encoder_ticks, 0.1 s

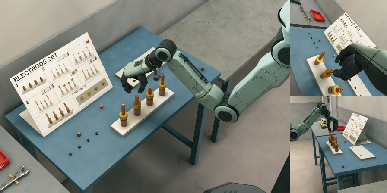R joints -13 16 114 7 -94 -10, 606 163 177, 0 0 -100, 91 42 0, 25, tips 19 34 149, 31 78 150, 8 78 150, -13 48 80. Torso joints 734. Base. Camera -164 1037 1402, 43 -52 -74, -77 -63 0
1905,2227,3347,2130,983,1939,25,19,34,149,31,78,150,8,78,150,-13,48,80,734,0,0,2048

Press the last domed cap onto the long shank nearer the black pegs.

1891,2266,3281,2107,1014,1967,26,19,33,149,31,78,150,8,78,150,-13,49,79,734,0,0,2048
